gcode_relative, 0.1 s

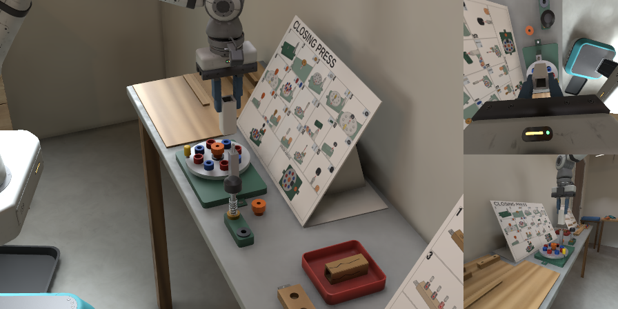R 633 -50 209, 0 0 -100, -95 -32 0, 29. Camera 666 -1383 991, -2 83 -56, 100 1 -2

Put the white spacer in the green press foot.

G91 G1 X1.7 Y-3.0 Z-8.3 A-0.1 B-0.1 C0.4 S0.3
